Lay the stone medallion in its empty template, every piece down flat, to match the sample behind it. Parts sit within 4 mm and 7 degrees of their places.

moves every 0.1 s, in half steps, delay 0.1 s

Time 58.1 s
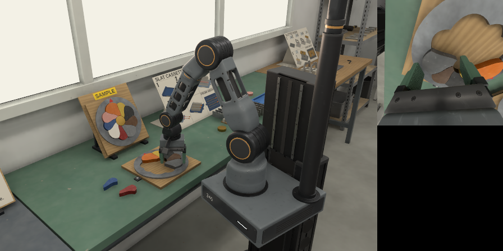C526 R478676545500600500400500502080e518558515

R449478450500478500500
R429492431500468500500
R418500418500464500500
R414502413500462500500
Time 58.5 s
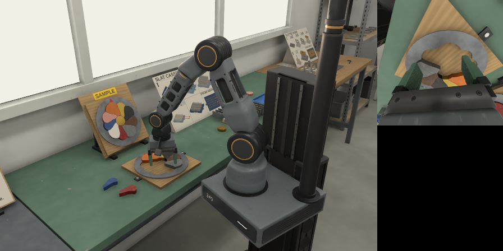C526 R467673534500600501401501484086e516557510

R415502412499462502500
R414500413499460502500
R416500415499462502500
R419502420498464499500
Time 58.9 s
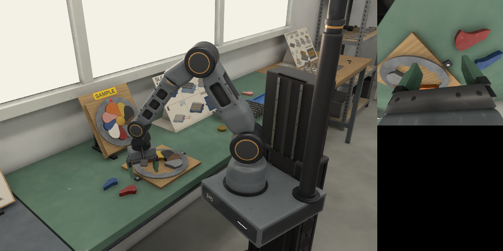C526 R448673514500600501411500455086e505561502

R437510437498472499500
R458516459499482502500
R480520479499490502500
R493520493
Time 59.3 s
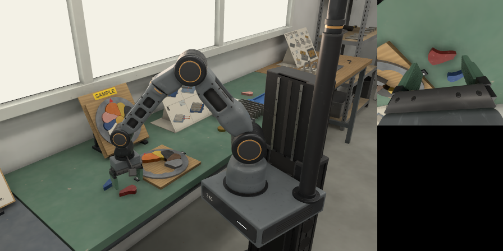C526 R438675504500600501418501442086e499565499

R498514499
hold
hold
hold
hold
